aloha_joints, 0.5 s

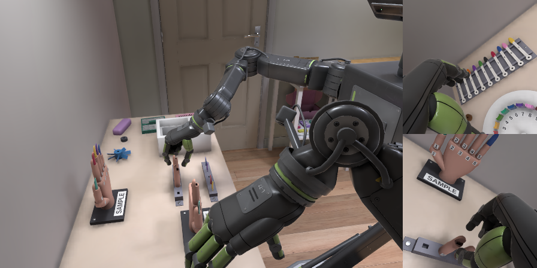R joints 96 45 -105 107 -134 68 -95, 562 -192 112, 12 0 -99, 98 -17 12, 17, tips 15 24 124, 15 70 126, 6 43 74, -10 40 66, -22 39 60. L joints 70 54 -35 110 63 -102 37, 494 298 271, 0 0 -100, -100 0 0, 96, tips 15 12 123, 21 -106 124, 4 -106 125, -13 -107 122, -28 -104 102. Torso joints 353. Base. Camera 569 554 609, -10 -87 -47, -99 13 -3
[1.214, 0.949, -0.606, 1.912, 1.098, -1.786, 0.642, 1.00, 0.015, 0.012, 0.123, 0.021, -0.106, 0.124, 0.004, -0.106, 0.125, -0.013, -0.107, 0.122, -0.028, -0.104, 0.102, 1.681, 0.793, -1.836, 1.871, -2.331, 1.178, -1.657, 0.18, 0.015, 0.024, 0.124, 0.015, 0.070, 0.126, 0.006, 0.043, 0.074, -0.010, 0.040, 0.066, -0.022, 0.039, 0.060, 0.353, 0.000, 0.000, 0.000]

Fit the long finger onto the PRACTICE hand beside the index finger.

[1.208, 0.951, -0.606, 1.916, 1.096, -1.781, 0.643, 1.00, 0.015, 0.012, 0.123, 0.021, -0.106, 0.124, 0.004, -0.106, 0.125, -0.013, -0.107, 0.122, -0.028, -0.104, 0.102, 1.621, 0.775, -1.877, 1.850, -2.419, 1.135, -1.602, 0.09, 0.015, 0.031, 0.124, 0.016, 0.060, 0.125, 0.006, 0.044, 0.074, -0.010, 0.040, 0.066, -0.022, 0.039, 0.060, 0.355, 0.000, 0.000, 0.000]
